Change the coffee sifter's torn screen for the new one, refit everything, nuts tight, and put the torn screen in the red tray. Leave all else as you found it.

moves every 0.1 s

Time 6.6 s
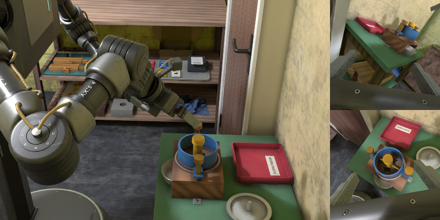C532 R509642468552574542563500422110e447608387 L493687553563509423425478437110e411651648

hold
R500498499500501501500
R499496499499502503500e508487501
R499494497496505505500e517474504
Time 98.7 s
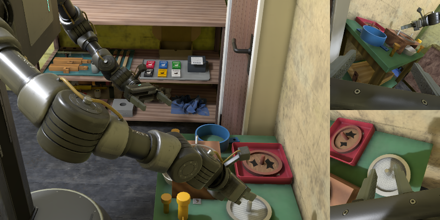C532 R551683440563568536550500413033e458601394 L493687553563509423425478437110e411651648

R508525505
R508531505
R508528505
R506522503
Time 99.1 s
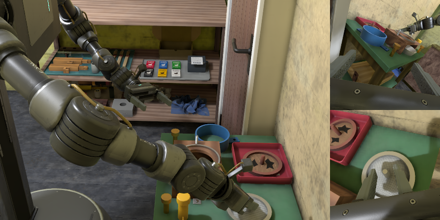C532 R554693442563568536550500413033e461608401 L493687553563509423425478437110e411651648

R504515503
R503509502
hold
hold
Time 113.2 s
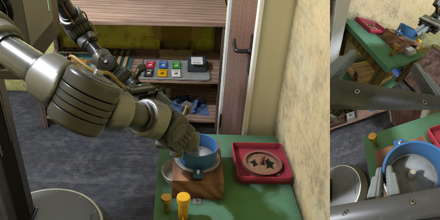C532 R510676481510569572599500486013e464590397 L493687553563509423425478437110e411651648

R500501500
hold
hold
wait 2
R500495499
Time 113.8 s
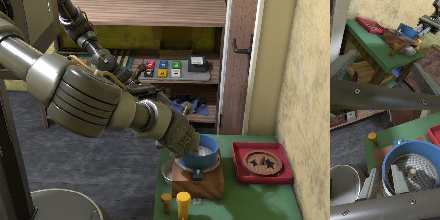C532 R510677481510569572599500486027e464590397 L493687553563509423425478437110e411651648

R499489497500501500500
R499480494500503500500
R499476491500506500500
R501477489500511500500
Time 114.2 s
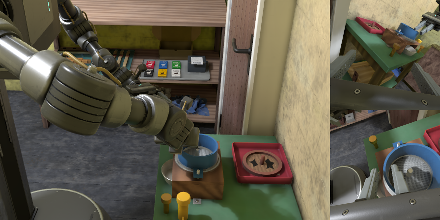C532 R509671480513569572599500483027e461587394 L493687553563509423425478437110e411651648

R501483486499516500504
R501490483499520500500
R500495480499521500508
R500500477500521500500e479502483
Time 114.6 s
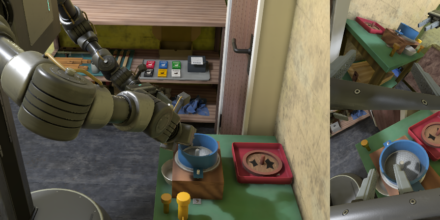C532 R510666474526569567593500464034e454585387 L493687553563509423425478437110e411651648

R499503475500520500503e481500485
R499505474500520501500e481502486
R499505474499521501504
R499505474499521501500
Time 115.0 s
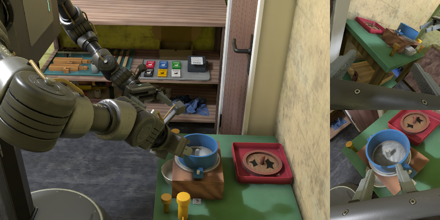C532 R510667465543570558580500440042e447586381 L493687553563509423425478437110e411651648

R498505473499521500504
R498505472500521500500
R498505473500520500503
R498505473500520500500
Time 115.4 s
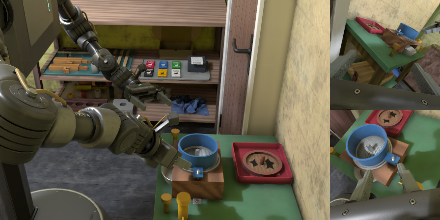C532 R509669454558570542559500419049e440588377 L493687553563509423425478437110e411651648

R498505473499521501500
R498504473499521501500
R497504473499520501500
R497504475500518500500
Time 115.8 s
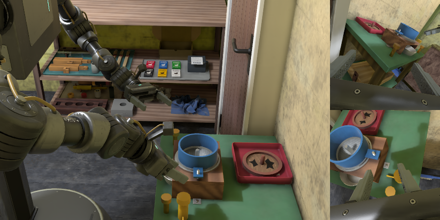C532 R508671443566571525535500406049e436590375 L493687553563509423425478437110e411651648

R498504479500516500500e497500498
R498503485500512500500
R499502491500507500500
R499501496
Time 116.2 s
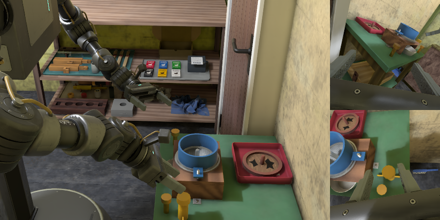C532 R508672437569571514519500402049e435590375 L493687553563509423425478437110e411651648

hold
R500500499
hold
hold
R501505501
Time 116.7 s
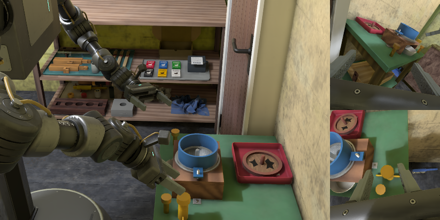C532 R508672437569571513519500402049e435590375 L493687553563509423425478437110e411651648

R503511501
R507521502
R510528501
R509530502
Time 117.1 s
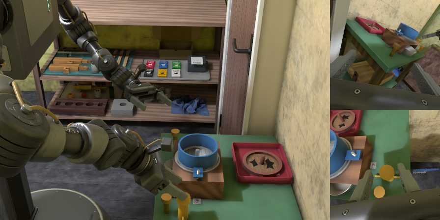C532 R510679437569571513519500402049e438594377 L493687553563509423425478437110e411651648

R507525501
R505518501
R504512501
R502507501
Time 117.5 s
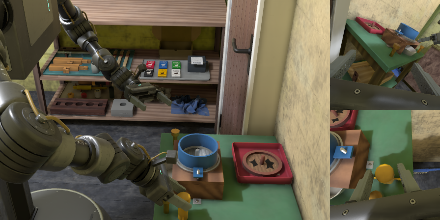C532 R512687437569571513519500402049e440599380 L493687553563509423425478437110e411651648

hold
hold
R500499500500501500479
hold
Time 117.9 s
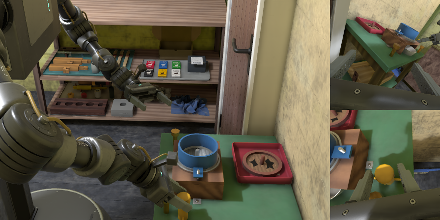C532 R512688437569571513518500402045e441600380 L493687553563509423425478437110e411651648

hold
hold
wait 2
R500495500
R500487500e501489498
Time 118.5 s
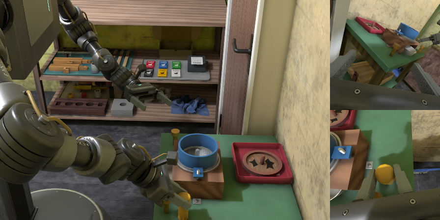C532 R512687438569571513518500402033e441599380 L493687553563509423425478437110e411651648

R500474500
R500462501
R501451505
R504445512
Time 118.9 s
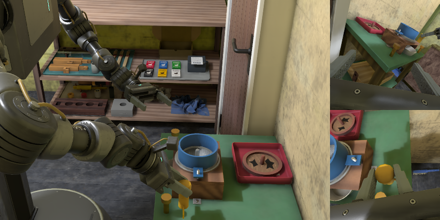C532 R512675438569571513518500402033e440592378 L493687553563509423425478437110e411651648

R508448525
R512457538e538470523
R515469550
R518478556
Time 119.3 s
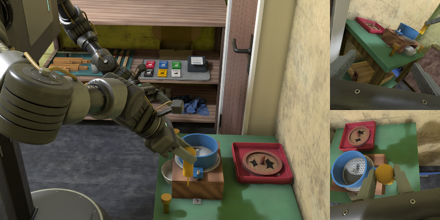C532 R516658450569571513518501402033e451581384 L493687553563509423425478437110e411651648

R518485559
R517489557
R514498550e542492553
R512507540e532500543
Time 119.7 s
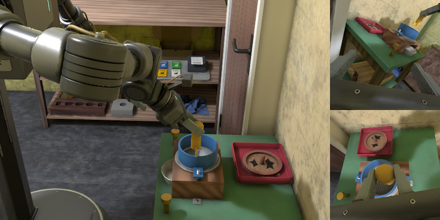C532 R522654471569571513518500402033e470576403 L493687553563509423425478437110e411651648

R507513523
R503514509
R500513501500500500500
R499511499
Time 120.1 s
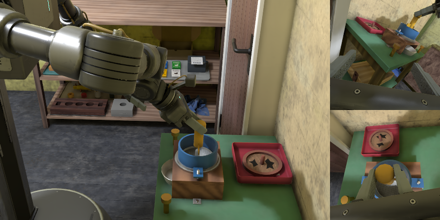C532 R524658477569571513518500402033e474579410 L493687553563509423425478437110e411651648

R499508500
R500506500
hold
hold
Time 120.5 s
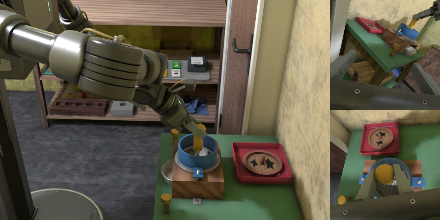C532 R524662477569572512518500402033e474582410 L493687553563509423425478437110e411651648

hold
hold
R499502501
R499506501
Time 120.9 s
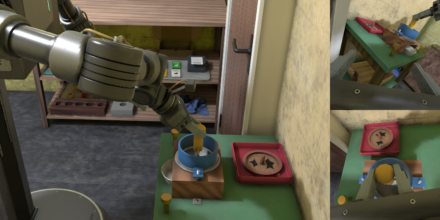C532 R524662477569571513518500402033e474582410 L493687553563509423425478437110e411651648

R499510501
R499513500
R499515500
R500516500
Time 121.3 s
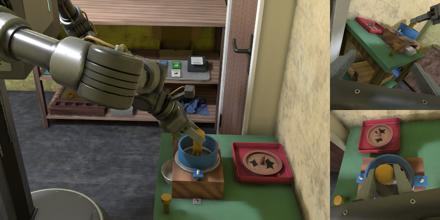C532 R524667477569571513518500402033e474585410 L493687553563509423425478437110e411651648

R500514500
R500510500
R499505500
hold
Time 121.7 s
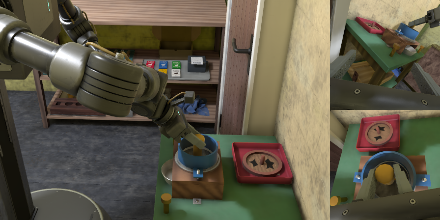C532 R524670477569571513518500402034e473589410 L493687553563509423425478437110e411651648

hold
hold
R500501500500500500515
hold
hold
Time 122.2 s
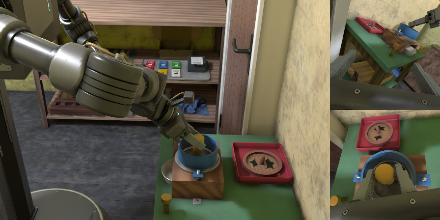C532 R524671477569571513518500402047e473589409 L493687553563509423425478437110e411651648

hold
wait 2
R499494499
R497487499
R493477499499498502500e503478498
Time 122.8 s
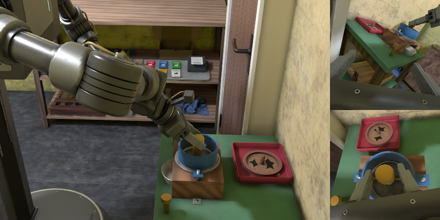C532 R523669477569571513518500402048e473588409 L493687553563509423425478437110e411651648

R489473498499496505500e500471498
R488476494498492509500e496468491
R486487489497489513500
R485500482495486515500
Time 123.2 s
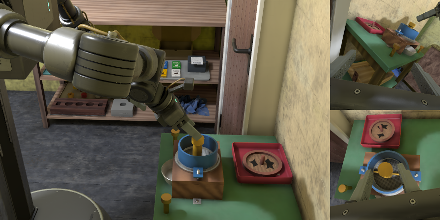C532 R520661476563576516525500403048e472577406 L493687553563509423425478437110e411651648

R483511477494485516497
R483516474494485515500
R483518473494486515500
R483519472493486515500
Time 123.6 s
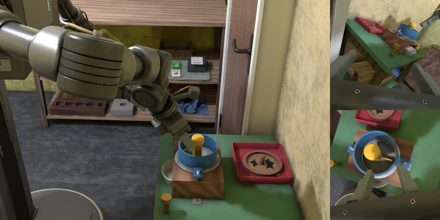C532 R513665466540589520545500410045e467575399 L493687553563509423425478437110e411651648

R483518472492486515495
R483518472491485514500
R483517471490485513500
R483517471490486513500e505496506
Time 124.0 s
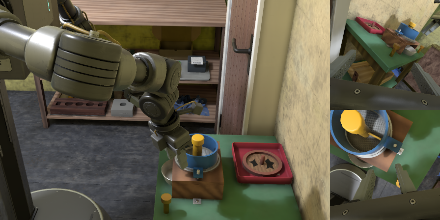C532 R507672456520597515561500421040e466575398 L493687553563509423425478437110e411651648

R483517470489486513500e507497509
R485516473490487511500e508497510
R487514476491489509500e506504508
R491508483493492506500e503506503
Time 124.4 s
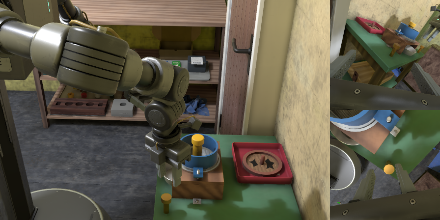C532 R501678445504600505573500432040e468574401 L493687553563509423425478437110e411651648

R494507488495495504500e502508501
R497503495497497502500e501507500
Re501503500
hold
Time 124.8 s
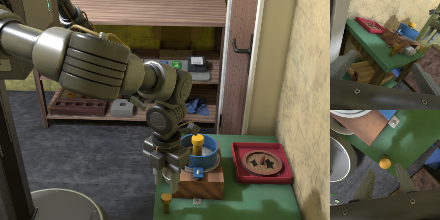C532 R499680442500600500577500436040e469577402 L493687553563509423425478437110e411651648

hold
hold
R500504499
R500509499
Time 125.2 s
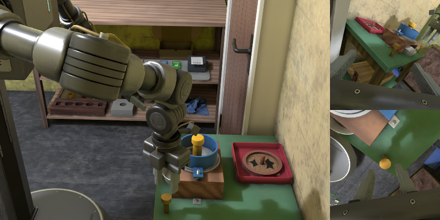C532 R499680442500600500577500436040e469577402 L493687553563509423425478437110e411651648

R500517500
R500523500
R500523500
R500519500
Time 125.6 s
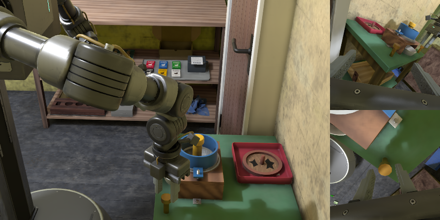C532 R499688442500600500577500436040e470582403 L493687553563509423425478437110e411651648

R500514500
R500510500
hold
R500502500
